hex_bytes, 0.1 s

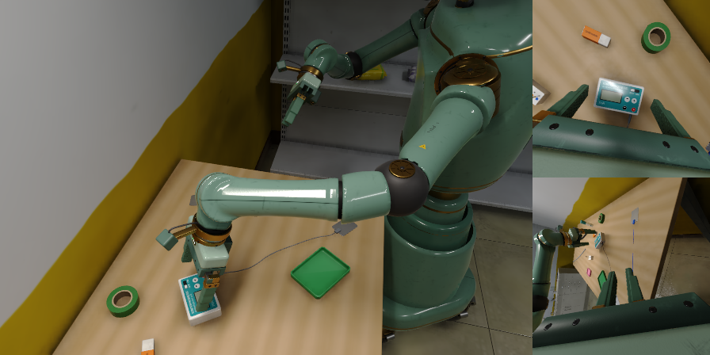R 55 559 871, -44 53 -72, -25 70 67, 17. L -144 642 434, -31 94 -14, -38 2 93, 110. Camera 720, 0 66 75, 100 1 0

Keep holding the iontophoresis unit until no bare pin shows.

800800800800800800D897F67FF75F800800800000
